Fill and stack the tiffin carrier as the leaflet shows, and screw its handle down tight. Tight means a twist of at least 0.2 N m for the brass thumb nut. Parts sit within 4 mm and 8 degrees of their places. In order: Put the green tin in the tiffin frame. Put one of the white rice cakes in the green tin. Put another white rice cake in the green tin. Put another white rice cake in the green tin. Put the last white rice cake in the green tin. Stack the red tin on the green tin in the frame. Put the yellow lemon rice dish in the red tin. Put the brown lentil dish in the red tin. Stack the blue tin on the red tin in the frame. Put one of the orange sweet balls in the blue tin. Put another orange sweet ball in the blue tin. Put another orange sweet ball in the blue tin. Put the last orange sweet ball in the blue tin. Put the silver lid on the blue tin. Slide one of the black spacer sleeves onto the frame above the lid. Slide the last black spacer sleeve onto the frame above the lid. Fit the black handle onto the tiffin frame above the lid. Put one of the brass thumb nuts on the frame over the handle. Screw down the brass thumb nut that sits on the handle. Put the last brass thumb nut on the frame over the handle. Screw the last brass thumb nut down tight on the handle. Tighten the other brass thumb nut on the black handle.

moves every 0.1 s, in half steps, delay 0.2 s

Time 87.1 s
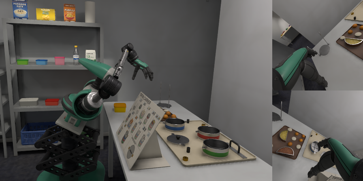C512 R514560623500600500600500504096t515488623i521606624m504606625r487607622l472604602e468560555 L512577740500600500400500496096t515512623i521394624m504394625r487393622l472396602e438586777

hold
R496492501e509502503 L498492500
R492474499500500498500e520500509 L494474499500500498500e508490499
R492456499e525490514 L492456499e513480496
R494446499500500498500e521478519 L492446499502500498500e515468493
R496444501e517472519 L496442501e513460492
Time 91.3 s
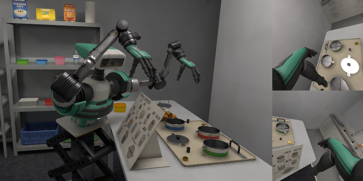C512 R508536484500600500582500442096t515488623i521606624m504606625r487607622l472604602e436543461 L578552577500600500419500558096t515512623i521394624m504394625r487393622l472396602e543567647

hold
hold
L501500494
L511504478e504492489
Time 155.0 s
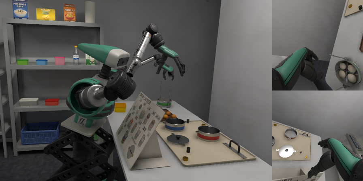C512 R544536522500600500598500479096t515488623i521606624m504606625r487607622l472604602e487543475 L577577733513594531407501538029t515484624i515423625m507457574r490460566l479461559e477562704

B508483501
hold
hold
hold
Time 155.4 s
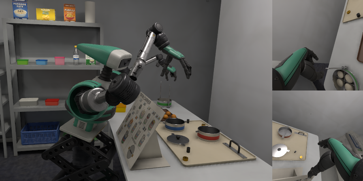C512 R547536510500600500598500480096t515488623i521606624m504606625r487607622l472604602e490543460 L580577721513594531407501537029t515484624i515423625m507457574r490460566l479461559e480561690

hold
hold
hold
hold
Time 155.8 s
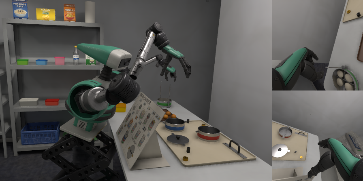C512 R547536511500600500598500480096t515488623i521606624m504606625r487607622l472604602e490543460 L579577722513594531407501537029t515484624i515423625m507457574r490460566l479461559e480561690

hold
hold
L501496496
L504486477
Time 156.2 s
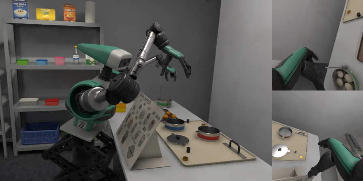C512 R547536511500600500598500480096t515488623i521606624m504606625r487607622l472604602e490543460 L579577722513594531407501537029t515484624i515423625m507457574r490460566l479461559e480561690

L510476454
L516482426
L522496403t500503500i500497500
L524506390498506500500t500509500i500491500
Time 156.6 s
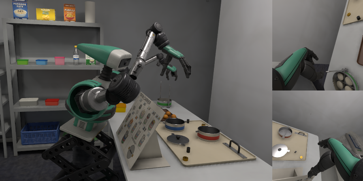C512 R547536511500600500598500480096t515488623i521606624m504606625r487607622l472604602e490543460 L582574713513594531407501537029t515484624i515423625m507457574r490460566l479461559e480561690

L526512386494514501500t500514500i500487500
L528518386490526504500t500516500i500484500
L528522386489536506500t500515500i500487500
L528524386487538508500t500515498i500488499
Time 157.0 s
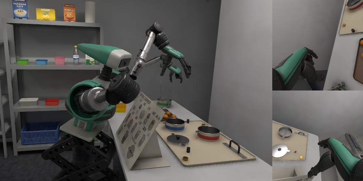C512 R547536511500600500598500480096t515488623i521606624m504606625r487607622l472604602e490543460 L586576692514595528410501544046t515495625i515412625m507457574r490460566l479461559e481562690

L528524386489534508500i500491498
L528524386491530506500t500505499
L526524386493526505500e563538467
L526526386493524507500e561530463
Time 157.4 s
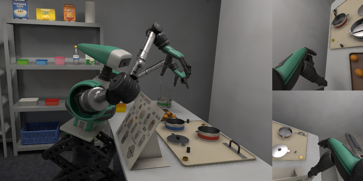C512 R547536511500600500598500480096t515488623i521606624m504606625r487607622l472604602e490543460 L592581667515597516424501565070t515511623i515396624m507457574r490460566l479461559e494573686

L528528386495522507500
L528528386495522505500
L528528386493522505500
L528528386493524507500
